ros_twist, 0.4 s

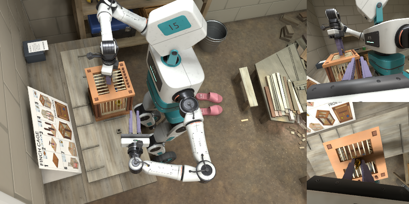R 368 -49 1119, 0 0 -100, -42 -91 0, 24. L 303 179 1134, -27 -96 -7, -96 27 -1, 21. Base. Camera 542 706 2328, -26 -41 -87, -94 32 12

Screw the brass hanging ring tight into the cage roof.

right_twist: {linear: {x: -0.002, y: 0.001, z: 0.000}, angular: {x: 0.00, y: 0.00, z: -2.06}}
right_gripper: {position: 0.000}
left_twist: {linear: {x: 0.000, y: 0.000, z: 0.000}, angular: {x: 0.00, y: 0.00, z: 0.00}}
left_gripper: {position: 0.021}
cmd_vel: {linear: {x: 0.000, y: 0.000}, angular: {z: 0.000}}
